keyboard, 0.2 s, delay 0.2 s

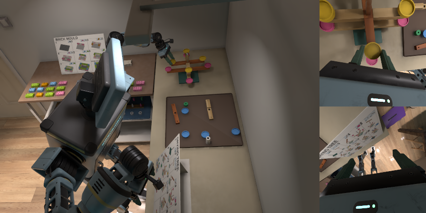R -164 871 367, 0 100 0, -40 0 -92, 110. L -52 1107 1393, 46 88 -16, -31 -1 -95, 47. Base. Camera 1274, -9 75 66, 99 12 0

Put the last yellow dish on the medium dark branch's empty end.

L> r2 z15
